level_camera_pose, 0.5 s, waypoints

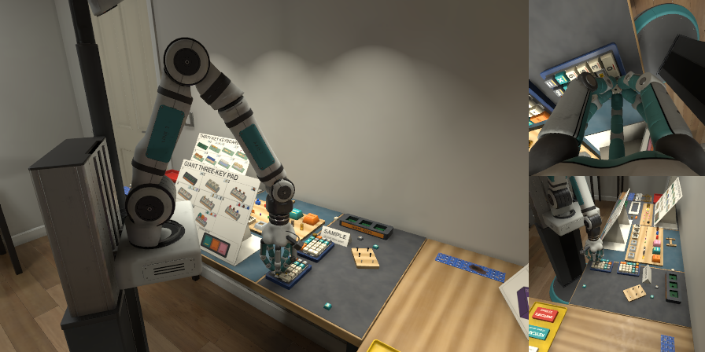R 30 590 824, -3 100 -5, -92 -1 39, 14, tips 0 -15 147, 14 -4 146, 9 13 146, -9 12 146, -14 -5 146. Base. Camera 644, -1 34 94, 100 2 0
R507648456497600495408499539014t500500500i500500500m500500500r500500500l500500500 B500500500

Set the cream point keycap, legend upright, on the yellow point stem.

R507648456496600496419499559013t500501499i499500500r500499500
